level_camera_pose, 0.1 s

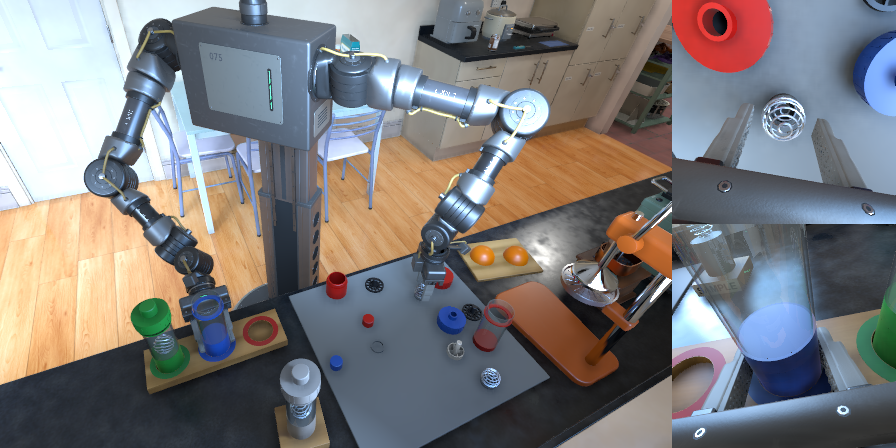R -234 794 501, 41 34 -84, -90 0 -44, 56. L 276 791 681, 0 100 0, 2 0 -100, 55. Base. Camera 835, 3 65 76, 100 -5 0
R441699375541534416410500456056 L569698420500600500502500400055 B500500500

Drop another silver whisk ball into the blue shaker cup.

R441699375541534416410500456046 L569700420500600500502500400055
